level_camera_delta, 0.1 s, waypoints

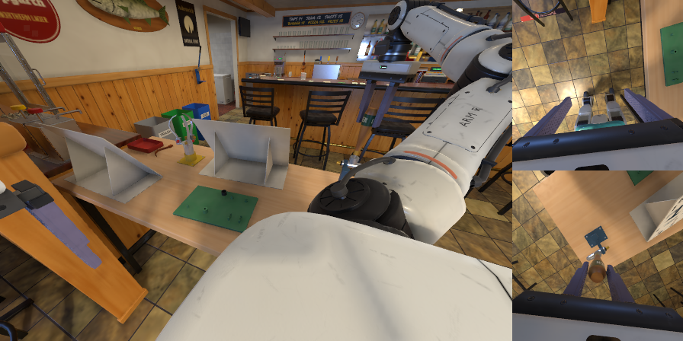R 369 182 555, 0 100 0, -48 0 88, 44. L -262 237 64, 0 100 0, 41 0 91, 128. Base. Head -66 34. Camera 1394, 0 57 82, 100 0 0

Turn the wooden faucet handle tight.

R500501501500412500500 L500500500 B500500500 E504499
